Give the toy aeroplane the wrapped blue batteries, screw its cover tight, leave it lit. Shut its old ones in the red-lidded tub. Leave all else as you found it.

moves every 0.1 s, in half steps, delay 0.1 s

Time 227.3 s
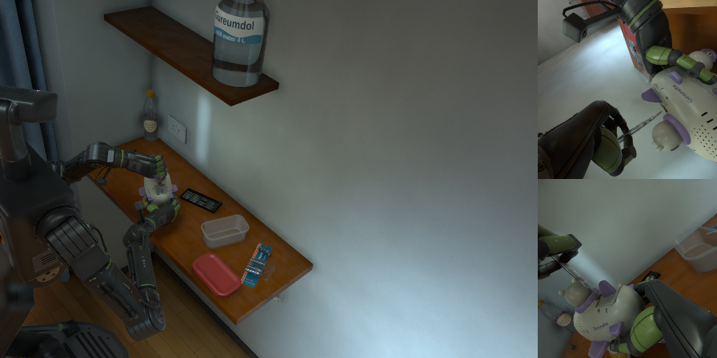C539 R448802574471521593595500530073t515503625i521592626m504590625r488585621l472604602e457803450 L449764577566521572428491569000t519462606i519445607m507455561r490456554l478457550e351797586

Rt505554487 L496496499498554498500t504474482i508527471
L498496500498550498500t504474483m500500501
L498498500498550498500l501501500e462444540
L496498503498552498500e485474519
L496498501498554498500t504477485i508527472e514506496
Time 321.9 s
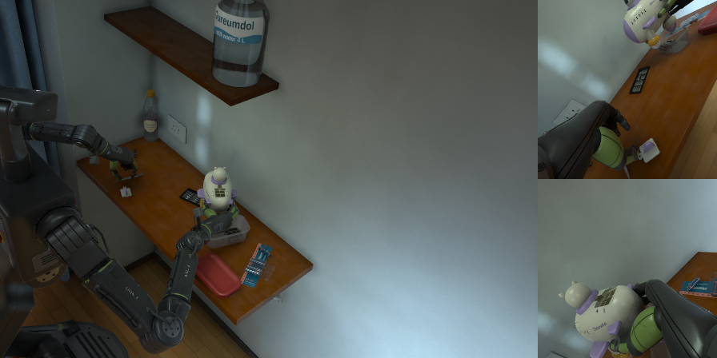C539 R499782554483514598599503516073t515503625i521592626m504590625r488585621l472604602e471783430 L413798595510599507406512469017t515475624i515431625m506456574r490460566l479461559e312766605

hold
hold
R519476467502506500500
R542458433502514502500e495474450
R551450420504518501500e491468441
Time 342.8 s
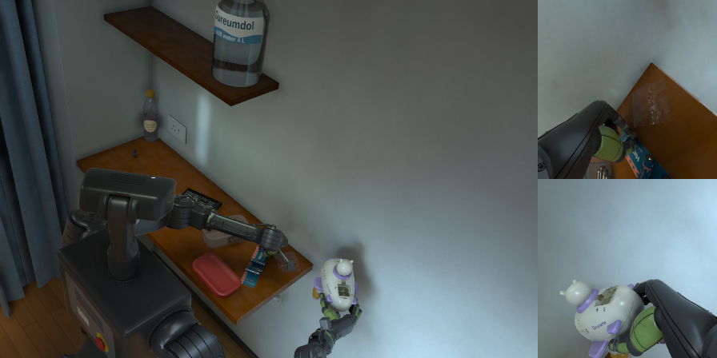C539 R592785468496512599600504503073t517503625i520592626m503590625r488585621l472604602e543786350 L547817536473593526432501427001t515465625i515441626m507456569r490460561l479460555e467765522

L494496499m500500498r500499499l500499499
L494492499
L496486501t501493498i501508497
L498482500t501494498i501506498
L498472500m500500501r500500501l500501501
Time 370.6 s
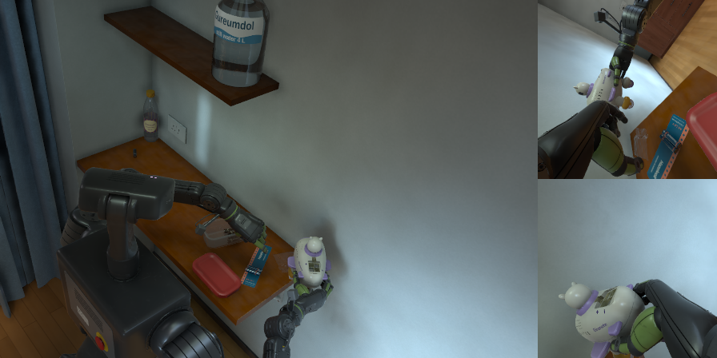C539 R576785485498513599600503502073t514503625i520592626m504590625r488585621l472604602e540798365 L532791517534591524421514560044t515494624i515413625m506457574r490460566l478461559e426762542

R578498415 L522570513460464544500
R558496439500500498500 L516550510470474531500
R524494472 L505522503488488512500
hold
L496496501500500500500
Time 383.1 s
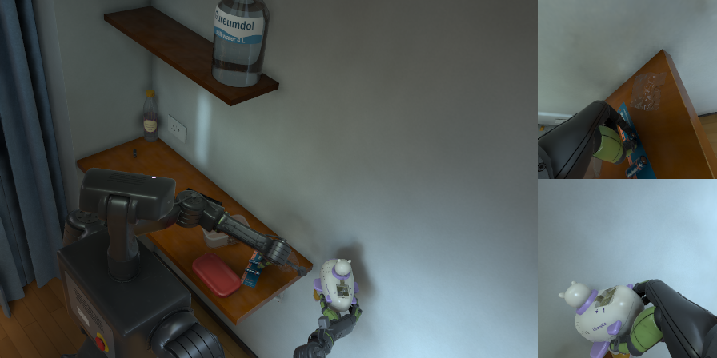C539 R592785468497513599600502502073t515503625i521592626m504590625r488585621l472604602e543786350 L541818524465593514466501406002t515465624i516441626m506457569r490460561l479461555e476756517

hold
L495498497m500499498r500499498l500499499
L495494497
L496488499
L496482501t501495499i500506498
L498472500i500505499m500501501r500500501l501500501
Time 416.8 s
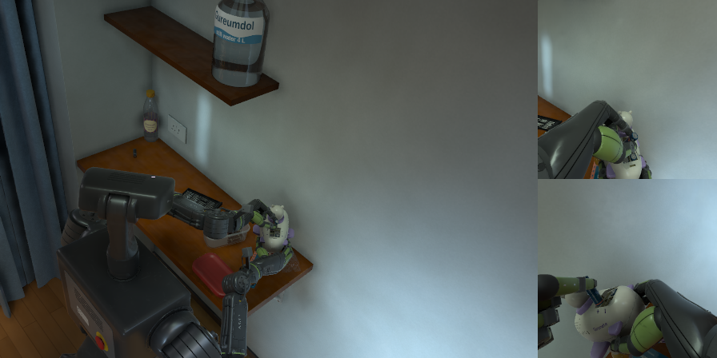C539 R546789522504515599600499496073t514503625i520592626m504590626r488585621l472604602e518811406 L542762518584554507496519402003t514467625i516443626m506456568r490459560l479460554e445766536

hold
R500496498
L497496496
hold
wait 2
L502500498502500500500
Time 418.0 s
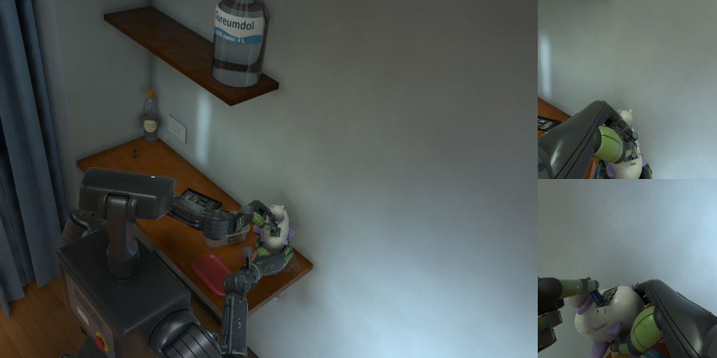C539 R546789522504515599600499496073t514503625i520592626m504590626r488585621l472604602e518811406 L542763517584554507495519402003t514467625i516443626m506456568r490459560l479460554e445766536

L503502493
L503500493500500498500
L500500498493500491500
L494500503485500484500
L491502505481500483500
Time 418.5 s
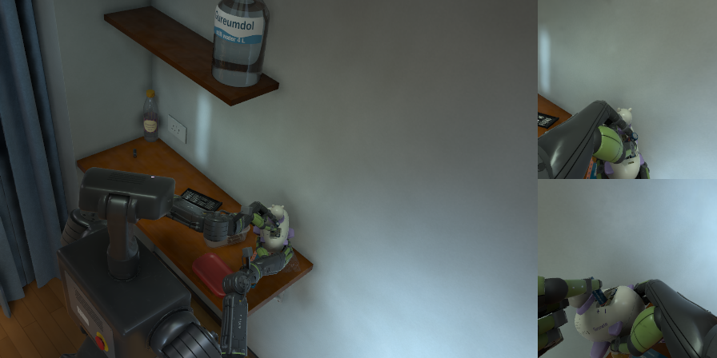C539 R546789522504515599600499496073t514503625i520592626m504590626r488585621l472604602e518811406 L543764517586551504496516401003t514467625i516443626m506456568r490459560l479460554e445768535

L489504508479500481500e468518503
L491506507479500481500
L491508507481500483500
L494506503490502489500
L496502501497500494500
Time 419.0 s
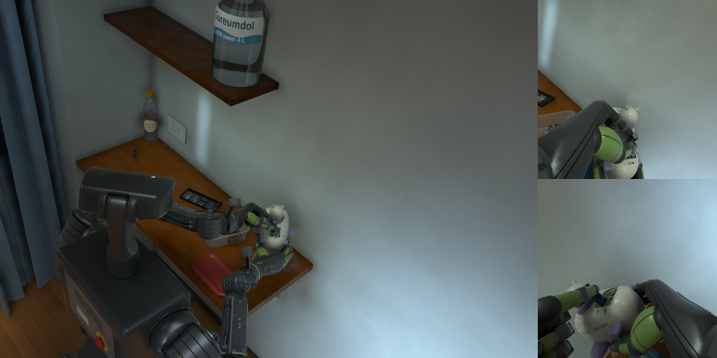C539 R546789522504515599600499496073t514503625i520592626m504590626r488585621l472604602e518811406 L541765519593536496497498400003t514467625i516443626m506456568r490459560l479460554e437773535

hold
L500498498500500500500
hold
hold
L500502498
L500506498
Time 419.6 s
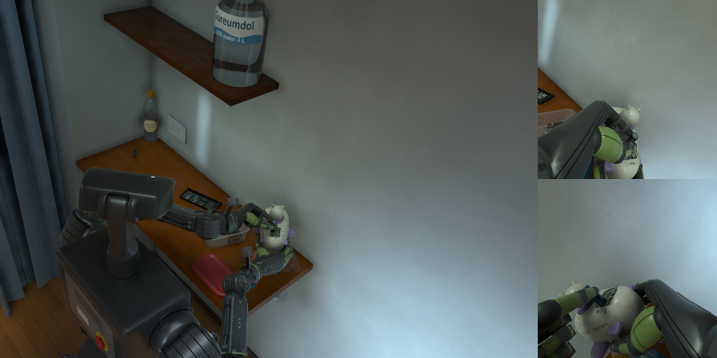C539 R546789522504515599600499496073t514503625i520592626m504590626r488585621l472604602e518811406 L541766519594535496496497400003t514467625i516443626m506456568r490459560l479460554e435774535

L498508498
Rt506554487i501463496m501480497 L498508498t502494499i501506498
Lt500498500i500502500
L499500496t500501500i500499500
Lt500503500i500497500
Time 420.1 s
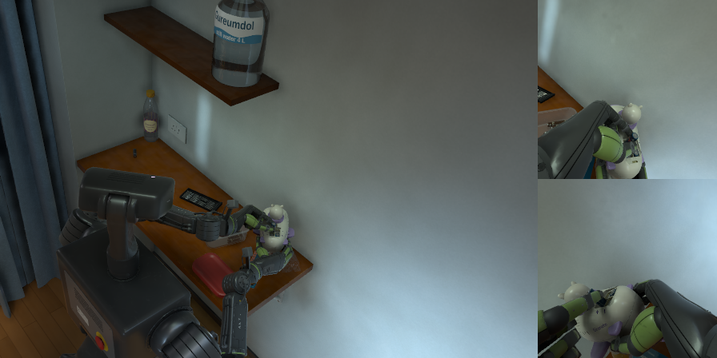C539 R546789522504515599600499496073t514503625i522592626m504590626r488585621l472604602e518811406 L541768520594535496496497400004t514468625i516442627m506456568r490459560l479460554e434775535

Lt500505499i500495499
L500498498t501506499i499492499m500500502r500500502l500500502
Lt501501499i499494499m500501504r500502503l500500503
Lt501499500i499497500r500502503
Lm500501504r500501503
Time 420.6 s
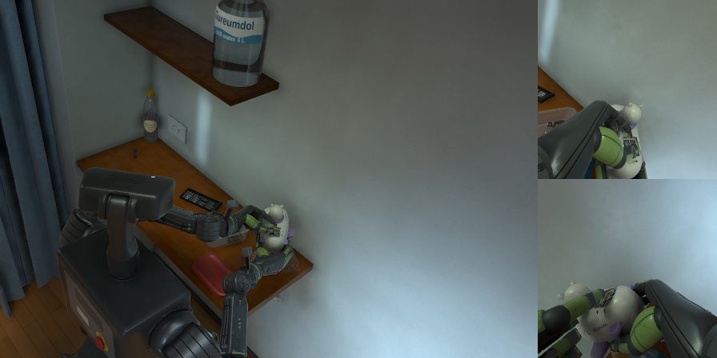C539 R546789522504515599600499496073t514503625i522592626m504590626r488585621l472604602e518811406 L541768519594535496496497400012t514473624i515435625m506456571r490460562l478460556e434776535

Li500501500m500500502l500500502
Lm500500502
Lt500499500r500500502
Lr500499502
Rt507554487i498463495 Ll500501501
hold
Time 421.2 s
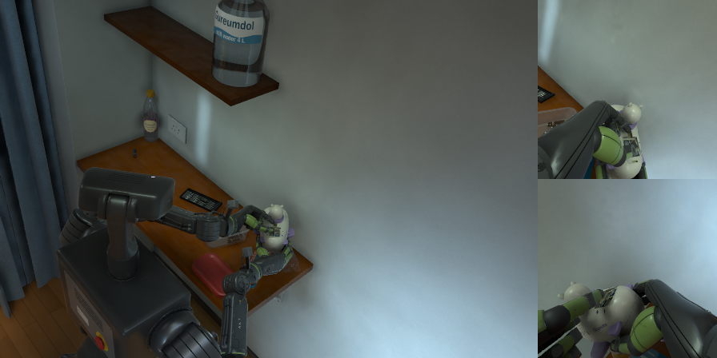C539 R546789522504515599600499496073t514503625i522592626m504590626r488585621l472604602e518811406 L541768519594535496496497400009t515470624i515436625m507457574r490460566l478460559e434776535

L495494497
L477478497l501500500
L455460499e474476518
L445452500
L449454500
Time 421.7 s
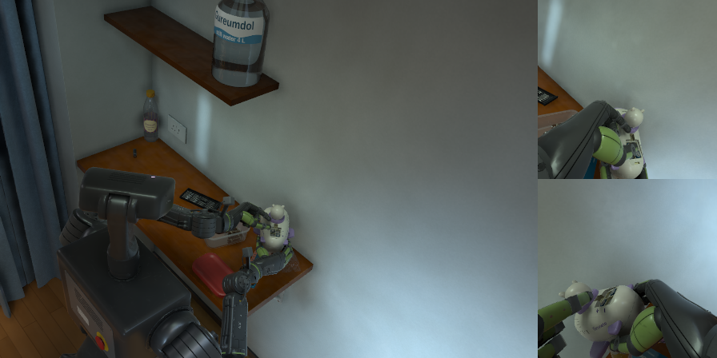C539 R546789522504515599600499496073t516503625i521592626m504590626r488585621l472604602e518811406 L536764520594535496497497400009t515470625i515436625m507457574r490460566l479461559e431773536

L469472499
L490488498
hold
hold
hold
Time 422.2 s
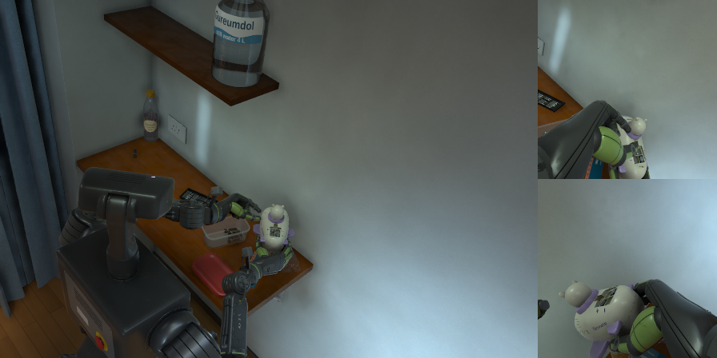C539 R546789522504515599600499496073t516503625i521592626m504590626r488585621l472604602e518811406 L529758520594535496496497400009t515470625i515436625m507457574r490460566l479461559e427770539

hold
L479516505517520520500t500505500i500496500
L457534511532540540500e403446527
L446540514537548547500i500496500
L447540512536550549500
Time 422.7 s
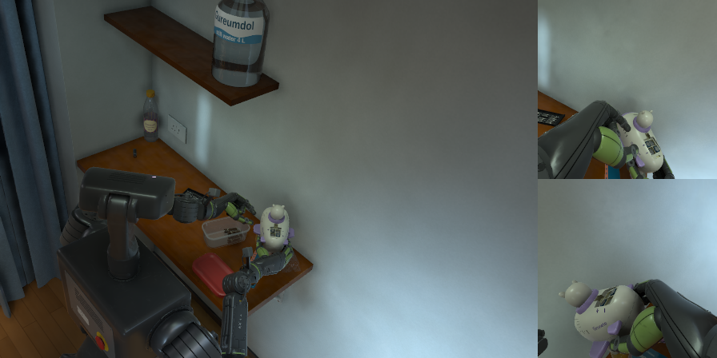C539 R546789522504515599600499496073t516503625i521592626m504590626r488585621l472604602e518811406 L523764521584553486477510403014t515474625i515433625m507457574r490460566l479461559e417765541

L451542509536550549500
R499494492 L453542509537548547500
R482484472502488500500 L455544507537548547500
R460472451500476502500 L453544507538550549500
R450466439500472502500e541496439 L452544505538550549500e486466502
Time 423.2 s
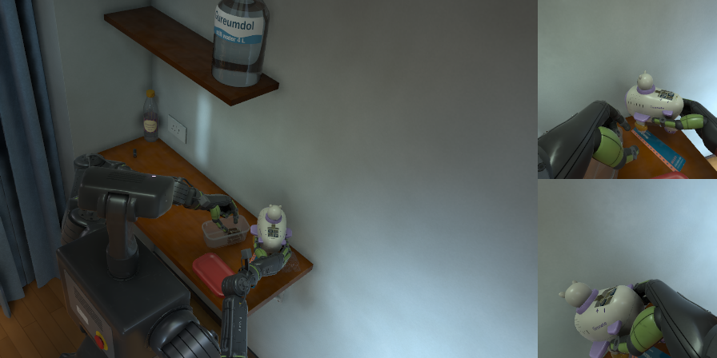C539 R543787519498515599600499502073t516503625i521592626m504590626r488585621l472604602e519811403 L508778525543589483431520430016t515475625i515432625m507457574r490460566l479461559e399751543

R450464439500472502500e546490441 L454546503540550549500
R451466441500470502500e546484443 L454548503540548549500
R453468446500472502500e543480447 L456544503535546545500
R471480466500484502500e527484468 L472526500523530529500
R490490487502494502500e510492488 L490508500
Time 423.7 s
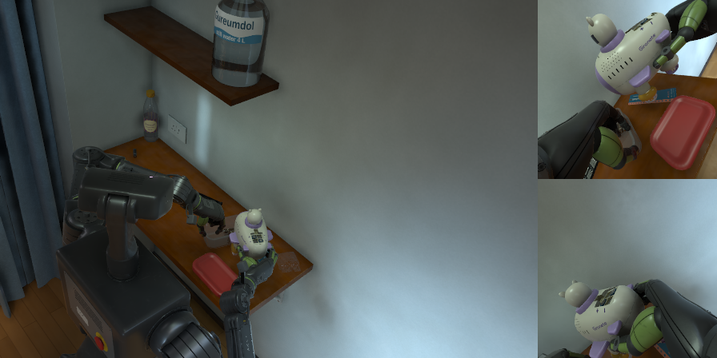C539 R529779504473515595596501527073t516503625i521592626m504590626r488585621l472604602e530808387 L494791527499600507404501471016t515475625i515432625m507457574r490460566l479461559e399745544

Re502498498
hold
hold
R499496496 B499504500
B499512500
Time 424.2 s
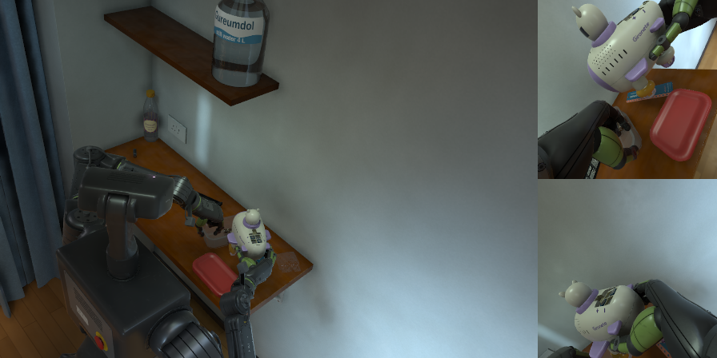C539 R529779504472514595596502528073t516503625i521592626m504590626r488585621l472604602e532807386 L494792528498600508404500473016t515475625i515432625m507457574r490460566l479461559e399745544

B498520500
B497528500
Rt504554487m501480496 B496535500
L494498501 B496542500
B495548501
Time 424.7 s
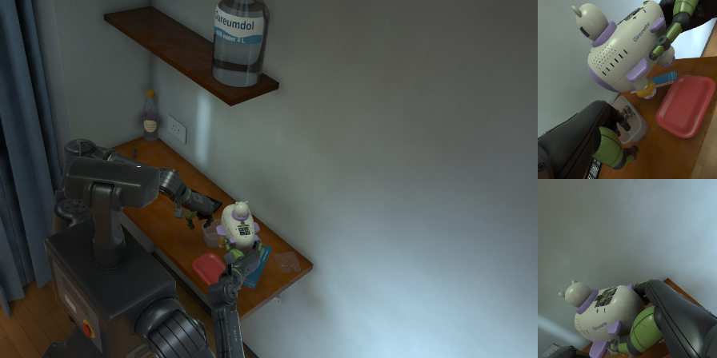C539 R518778512472514595596502528073t516503625i521592626m503590625r488585621l472604602e522807393 L483792536498600509404500473016t515475625i515432625m507457574r490460566l479461559e390745551

B495553501
B494557500
B494560500
B493562500
B493563500
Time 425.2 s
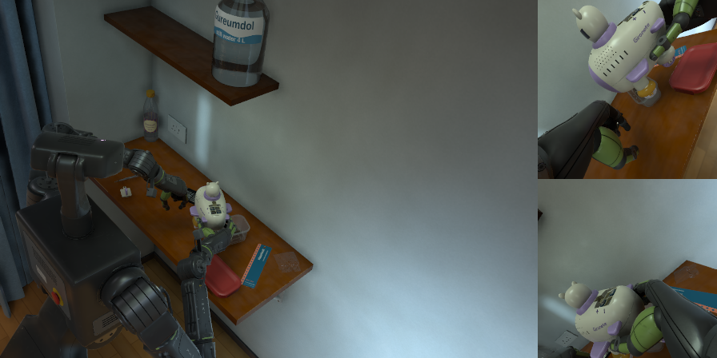C539 R494778532472514595596502528073t515503625i521592626m503590625r488585621l472604602e500807412 L459792556498600509404500472016t515475625i515432625m507457574r490460566l479461559e367745570

B493563500
B494562501
B494560501
B494557500
B494553500
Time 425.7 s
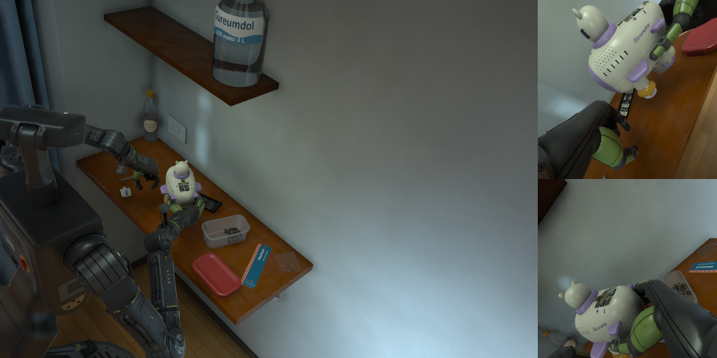C539 R468778554472514595596502528073t515503625i521592626m503590625r488585621l472604602e474807434 L433792578498600508404500472016t515475625i515432625m507457574r490460566l479461559e340745592

B495548500
B496542500
B497536500
B497528500
B498520500
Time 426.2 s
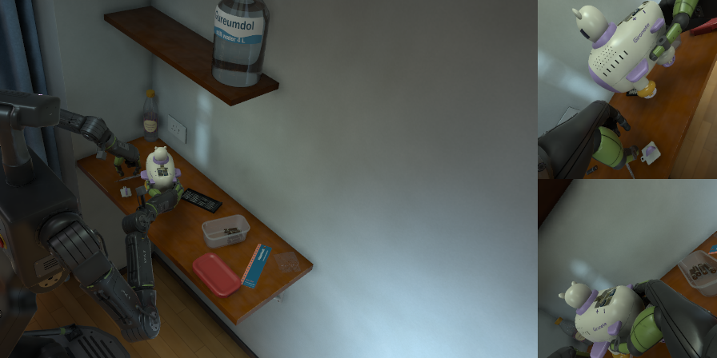C539 R450778569472514595596502528073t515503625i521592626m503590625r488585621l472604602e454807450 L415792593498600508404500472016t515475625i515432625m507457574r490460566l479461559e321745608

B499512500
hold
hold
R501504496 L501502496 B500500500
R498534500 L500522498
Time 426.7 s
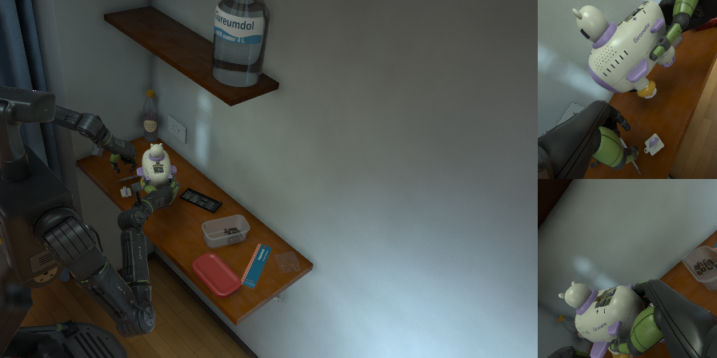C539 R447779572472514595596502528073t515503625i521592626m503590625r488585621l472604602e450807454 L412792595498600509404500472016t515475625i515432625m507457574r490460566l479461559e317745612

R494568503502500502500 L496544501
R496582503e457518468 L498554500500498500500
R502576500504500501500e460514474 L502548498
R502560498e465512483 L501528496
R501544496 L501508496
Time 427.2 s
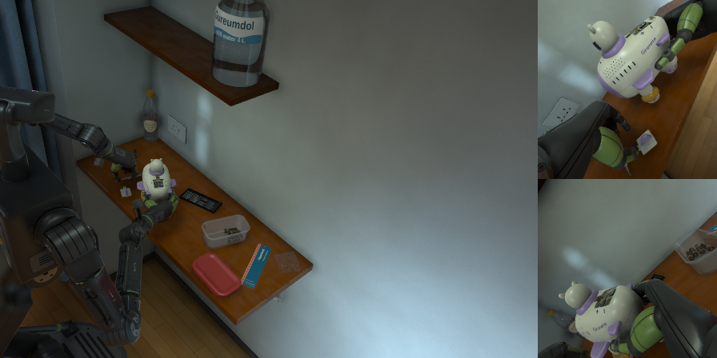C539 R446797573471512595596502529073t515503625i521592626m503590625r488585621l472604602e441811448 L412803596498600508404500472016t515475625i515432625m507457574r490460566l479461559e317749611

R499526496
R500516498
hold
hold
hold
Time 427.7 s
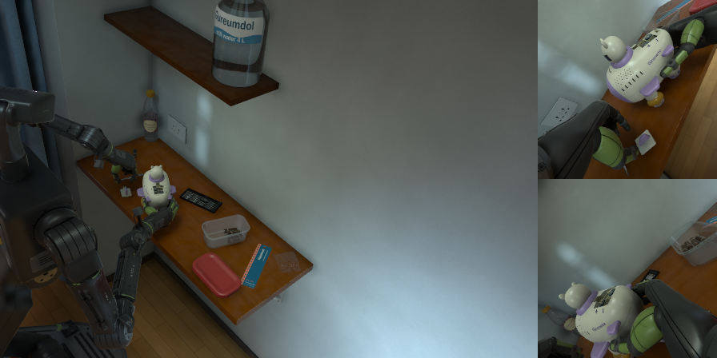C539 R446803572471512595596502529073t515503625i521592626m504590625r488585621l472604602e436813446 L412804596498600508404500472016t515475625i515432625m507457574r490460566l479461559e317750611

hold
hold
hold
L502498498
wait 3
L502516498500490500500t501499500i500501500
L502534500500480500500
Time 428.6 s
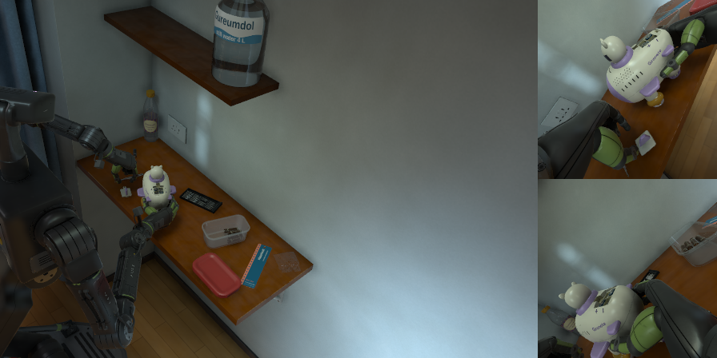C539 R446803572471512595596502529073t515503625i521592626m504590625r488585621l472604602e436813446 L412804596498600508404500471016t515475625i515432625m507457574r490460566l479461559e317750611

L500536500500484502500t500499500
L500530498
L500526498502498500500
L500522498
L500512498
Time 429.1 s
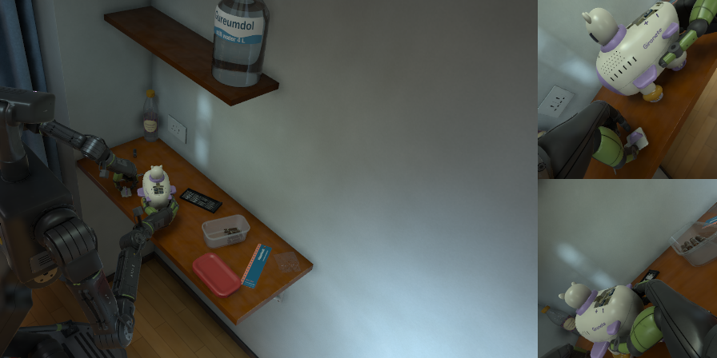C539 R446803572471513595596502529073t515503625i521592626m504590625r488585621l472604602e436813446 L412813596497600508408500462015t515474625i515432625m507457574r490460566l479461559e320755611

hold
hold
Lt500495500i500504500
hold
Lt500495500i500505500
Lt500495500i500505500
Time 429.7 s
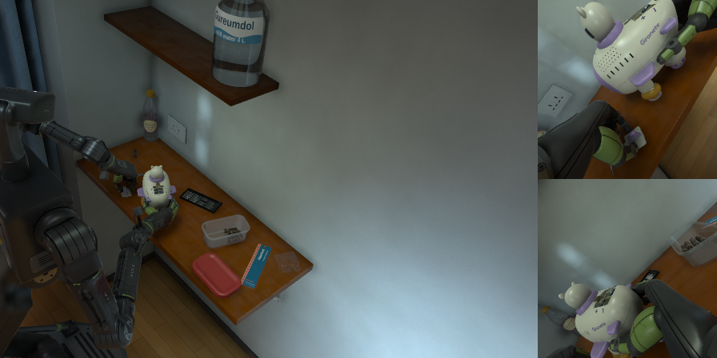C539 R446803572471513595596502529073t516503625i521592626m504590625r488585621l472604602e436813446 L412814596497600508408500462009t515470625i515435625m507457574r490460566l479461559e320756611

Lt500495500i500505500
Lt500495500i500505500
Lt500495500i501505500
Lt500495500i501505500
Lt500495500i501505500
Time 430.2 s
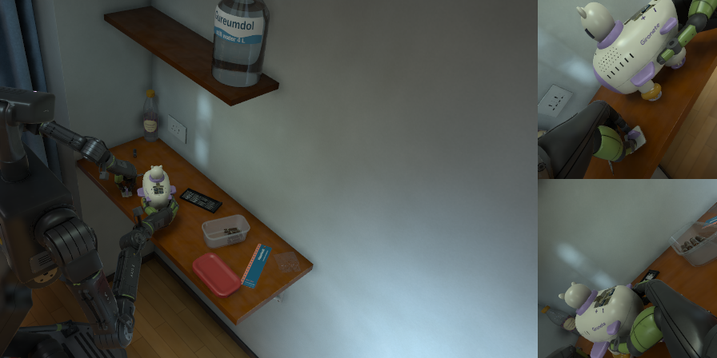C539 R446803572471513595596502529073t515503625i521592626m504590625r488585621l472604602e436813446 L412814596497600508408500462000t515463625i516443626m507457574r490460566l479461559e320756611

Lt500499500i500503500
Lt501493497i501507497m500500499r500500499
Lt501487495i502513495m500500497r500500497l500500497
Lt502482493i503516493
Lm500500497r500500497
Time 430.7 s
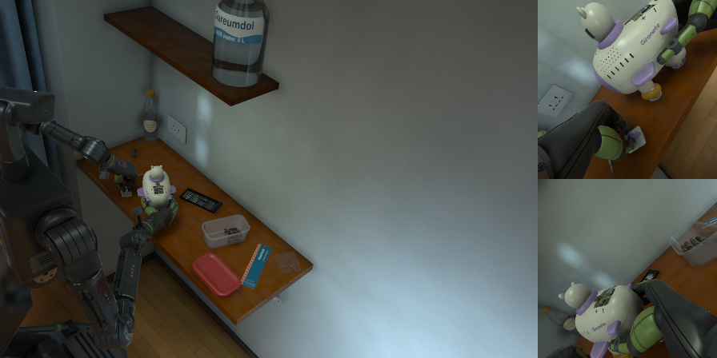C539 R446803572471513595596502529073t515503625i521592626m504590625r488585621l472604602e436813446 L412814596497600508408500462000t515461624i516445625m507457572r490460565l479461558e320756611

Li503516493m500500497r500500497l501499498
Lm500500497l501499498
Lm500500497r500500497l501499498
Lm500500497r500500497l500500498
hold
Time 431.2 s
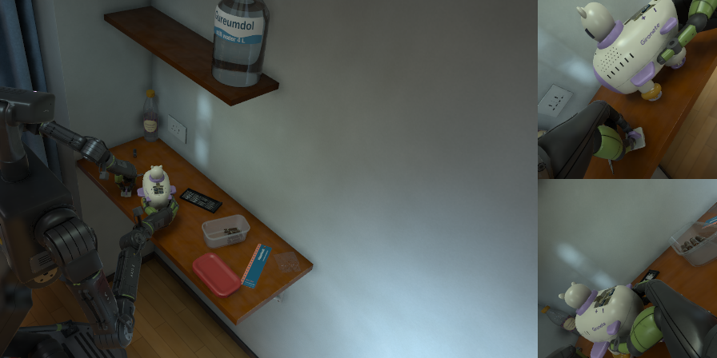C539 R446803572471513595596502529073t515503625i521592626m504590625r488585621l472604602e436813446 L412814596497600508408500462000t515461624i519446625m507457568r490460561l479460554e320756611

Lm500500497r500499497l500500498
L500490498
L502478498t503483493m500499498l500499498
L502456498t504483493m500499498r499499498
L499440496
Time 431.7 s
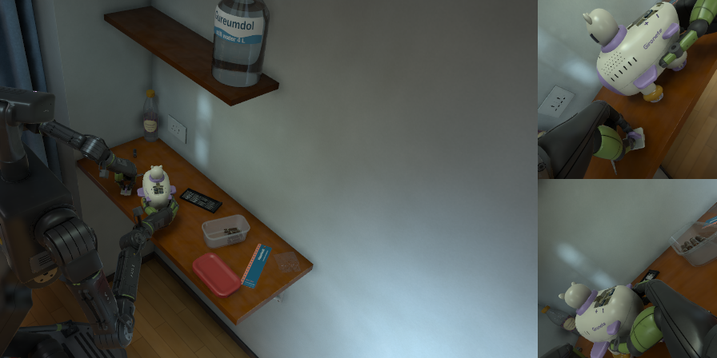C539 R446803572471513595596502529073t516503625i521592626m504590625r488585621l472604602e436813446 L412811596497600508408500462000t514460624i519445625m507456564r491459557l479459552e320755611

L499456496
hold
Lt505484494m500499500r500499499l500499500
L500498498
hold
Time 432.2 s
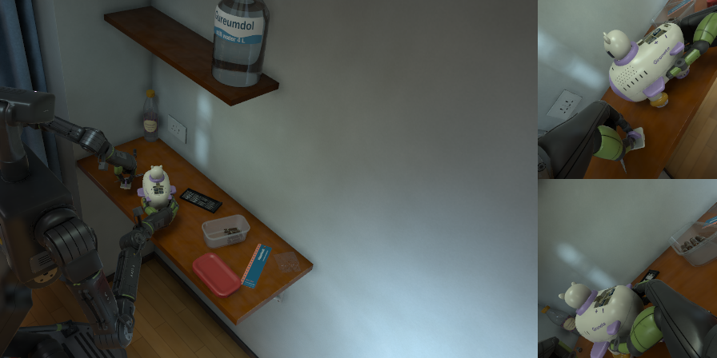C539 R446803572471512595596502529073t516503625i521592626m504590625r488585621l472604602e436813446 L412805596497600509408500462000t515460624i519445625m507455563r490458556l478458551e319752611

hold
L500446484500500498500e501470506
L498394470497500496500
L496372462499502496500
L496376460499502496500
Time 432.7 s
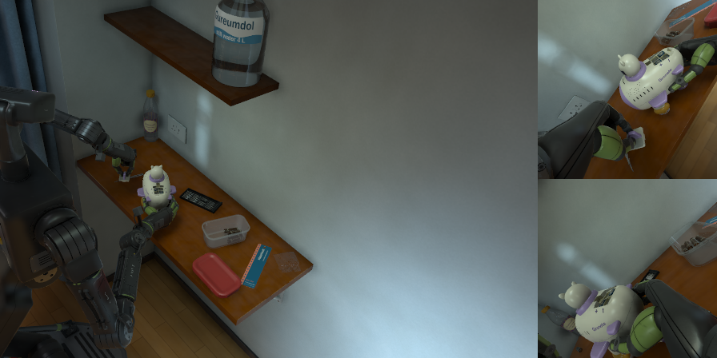C539 R446803572471513595596502529073t516503625i521592626m504590625r488585621l472604602e436812446 L412790592499600508408502462000t515460624i519445625m507455563r490457556l478458551e320747612

L498376460499500496500t505484494
L500376462497500496500
L504376459497502496500e537438503
L508378456499502494500e540434500
L513380454499502492500e548434495
